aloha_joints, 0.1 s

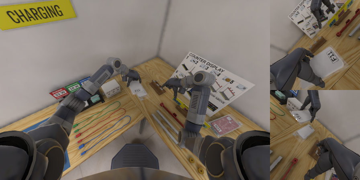R joints 28 27 -12 104 36 -103 -37, 477 -231 145, -1 1 -100, 79 62 0, 71, tips 15 -12 123, 15 104 124, 6 44 74, -10 40 66, -22 39 60. L joints 19 58 -59 70 68 -71 -32, 561 4 131, 1 0 -100, -35 94 -1, 61, tips 15 5 125, 15 -96 126, 6 -45 63, -10 -42 56, -22 -41 51. Torso joints 602. Base. Head 0 53. Camera 109 -1 655, 60 0 -80, 0 -100 0
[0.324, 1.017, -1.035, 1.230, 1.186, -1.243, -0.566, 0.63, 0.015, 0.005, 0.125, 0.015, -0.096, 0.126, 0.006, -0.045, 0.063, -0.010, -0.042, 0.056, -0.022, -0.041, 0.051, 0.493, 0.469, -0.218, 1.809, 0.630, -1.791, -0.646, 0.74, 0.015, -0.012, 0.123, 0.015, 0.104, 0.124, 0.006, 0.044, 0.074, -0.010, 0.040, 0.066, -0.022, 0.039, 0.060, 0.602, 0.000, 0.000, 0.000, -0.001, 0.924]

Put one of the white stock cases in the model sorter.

[0.470, 0.992, -1.027, 1.425, 1.211, -1.372, -0.543, 0.48, 0.015, -0.002, 0.127, 0.015, -0.089, 0.127, 0.006, -0.045, 0.063, -0.010, -0.042, 0.056, -0.021, -0.041, 0.051, 0.360, 0.402, -0.268, 1.861, 0.372, -1.634, -0.303, 0.74, 0.015, -0.012, 0.123, 0.015, 0.106, 0.124, 0.006, 0.044, 0.074, -0.010, 0.041, 0.067, -0.021, 0.039, 0.060, 0.602, 0.000, 0.000, 0.000, 0.002, 0.924]
